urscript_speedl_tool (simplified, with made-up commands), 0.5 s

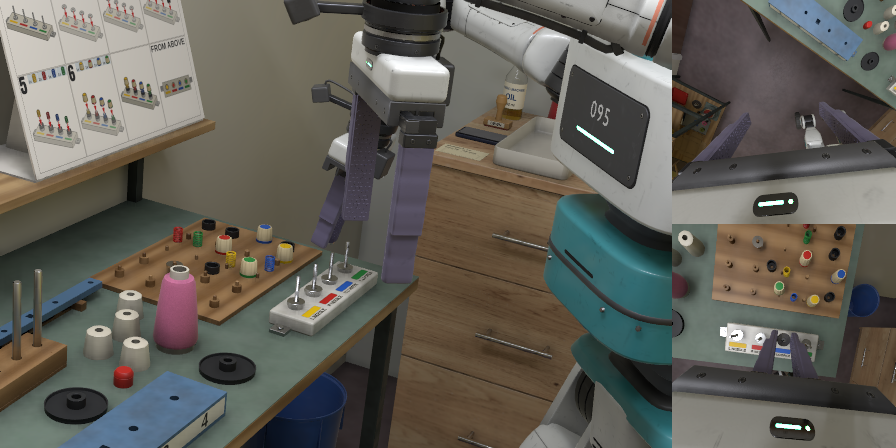R 50 599 1522, -25 96 11, 43 1 90, 24. L 73 354 908, 0 100 0, -23 0 97, 128. Camera 696, 4 36 93, 99 -11 0

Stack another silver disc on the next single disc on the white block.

right: speedl(in_tool([-0.017, 0.005, 0.002, 0.00, 0.00, 0.00]), a=5)
right: rq_move(255)
left: speedl(in_tool([0.000, 0.000, 0.000, 0.00, 0.00, 0.00]), a=5)
left: rq_move(0)
